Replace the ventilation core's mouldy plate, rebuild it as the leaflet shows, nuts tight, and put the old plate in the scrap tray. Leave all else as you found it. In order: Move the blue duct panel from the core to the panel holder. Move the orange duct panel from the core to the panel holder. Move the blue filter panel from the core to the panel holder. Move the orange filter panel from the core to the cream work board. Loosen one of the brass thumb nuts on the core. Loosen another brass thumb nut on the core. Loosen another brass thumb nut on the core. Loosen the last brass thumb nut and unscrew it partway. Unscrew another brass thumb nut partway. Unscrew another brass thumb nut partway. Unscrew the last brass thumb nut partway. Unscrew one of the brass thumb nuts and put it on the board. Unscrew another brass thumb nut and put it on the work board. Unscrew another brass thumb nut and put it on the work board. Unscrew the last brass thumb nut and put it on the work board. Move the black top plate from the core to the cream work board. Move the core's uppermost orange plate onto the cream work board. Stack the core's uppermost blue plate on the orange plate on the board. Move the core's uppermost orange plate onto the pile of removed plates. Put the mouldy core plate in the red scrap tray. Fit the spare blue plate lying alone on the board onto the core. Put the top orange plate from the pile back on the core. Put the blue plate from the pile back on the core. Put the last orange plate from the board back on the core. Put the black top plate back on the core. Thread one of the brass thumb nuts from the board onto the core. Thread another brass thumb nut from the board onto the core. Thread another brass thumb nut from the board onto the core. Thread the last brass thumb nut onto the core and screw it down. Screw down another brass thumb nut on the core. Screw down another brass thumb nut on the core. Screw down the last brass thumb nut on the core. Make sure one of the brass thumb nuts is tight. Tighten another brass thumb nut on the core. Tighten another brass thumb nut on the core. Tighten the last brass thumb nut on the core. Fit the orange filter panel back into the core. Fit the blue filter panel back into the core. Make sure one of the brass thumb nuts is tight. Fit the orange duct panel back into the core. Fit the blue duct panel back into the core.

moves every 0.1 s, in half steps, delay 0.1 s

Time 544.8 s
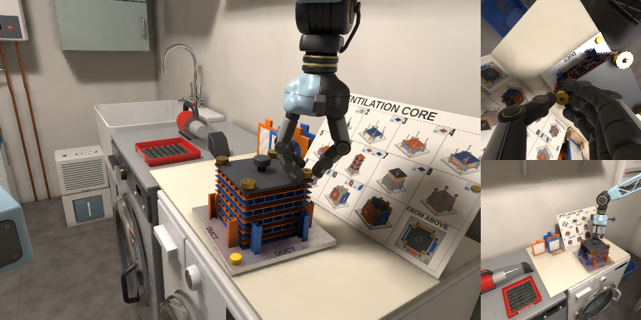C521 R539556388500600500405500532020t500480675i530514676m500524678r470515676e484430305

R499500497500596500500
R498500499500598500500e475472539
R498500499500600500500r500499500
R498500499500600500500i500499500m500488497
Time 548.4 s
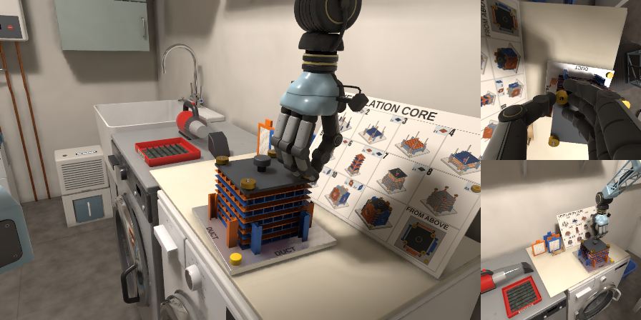C521 R539556388500600500413500451020t500479676i530512676m500523679r470513676e455412361

R500484500500478500500t500499500i500502500m500502500r500502500
R499488502500456500500t500496500i500508501m500503500r500507501
R499494502500432500500t500492500i500512501m500506499r500511501
R499498502500414500500i500512501r500511501
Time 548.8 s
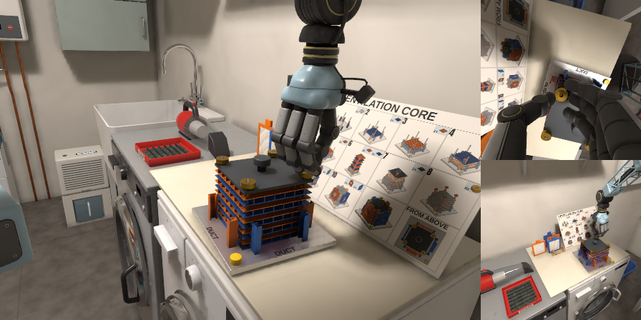C521 R539553388500600500426500432024t500477675i530517677m500525679r470517676e453411361

R497500501500406500500i500508501m500503500r500508501
R497500501500406500500t500497500m500500501
R497500501500406500500m500499500r500502501
R497500501500406500500e511498469
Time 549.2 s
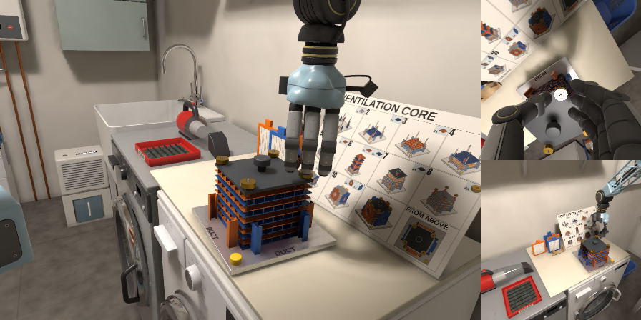C521 R539553388500600500486500401034t500471676i530526678m500529679r470527677e455411356

R498500499500406500500i500501500
R499498497500408500500
R498500499500408500500
R498500499500406500500
